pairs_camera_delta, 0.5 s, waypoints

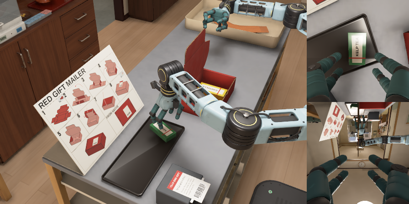R 257 -341 1427, -48 57 -67, 88 30 -38, 42, tips 18 -29 131, 19 29 131, -19 29 131, -19 -29 131. L 48 61 1223, -4 72 69, 77 -42 48, 65, tips 19 40 131, 19 -40 131, -19 -40 131, -19 40 131. Base. Camera 1764, -1 -77 -64

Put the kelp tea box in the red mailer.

R: position x=+0 y=+0 z=+0 rotation rx=+0.0 ry=+0.1 rz=-0.2 grip=+1 index index_x=+0 index_y=+0 index_z=+0 ring ring_x=+0 ring_y=+0 ring_z=+0 | L: position x=-2 y=+49 z=+40 rotation rx=+0.0 ry=-0.1 rz=+0.1 grip=-1 index index_x=+0 index_y=-1 index_z=+0 middle middle_x=+0 middle_y=+0 middle_z=+0 ring ring_x=+0 ring_y=+0 ring_z=+0 | base forward=+0 left=+0 turn_left=+0.0
